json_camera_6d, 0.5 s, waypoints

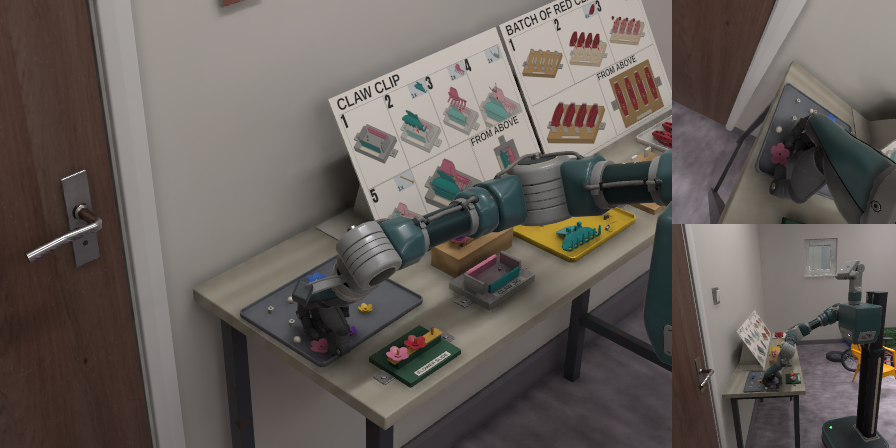R -16 185 1684, 7 89 46, -60 -33 73, 17, tips 17 24 107, 17 69 108, 7 43 74, -10 40 66, -21 39 60. Camera 1056, -2 -85 -53
{"arm": {"position": [-0.016, 0.185, 1.684], "rotation": [-0.799, 0.327, -0.505, -0.597, -0.330, 0.731], "gripper": 0.017, "thumb": [0.017, 0.024, 0.107], "index": [0.017, 0.069, 0.108], "middle": [0.007, 0.043, 0.074], "ring": [-0.010, 0.040, 0.066], "little": [-0.021, 0.039, 0.060]}}

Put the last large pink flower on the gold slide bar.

{"arm": {"position": [-0.016, 0.186, 1.684], "rotation": [-0.799, 0.327, -0.505, -0.597, -0.330, 0.731], "gripper": 0.008, "thumb": [0.018, 0.029, 0.107], "index": [0.018, 0.060, 0.108], "middle": [0.007, 0.043, 0.074], "ring": [-0.010, 0.040, 0.065], "little": [-0.022, 0.039, 0.059]}}
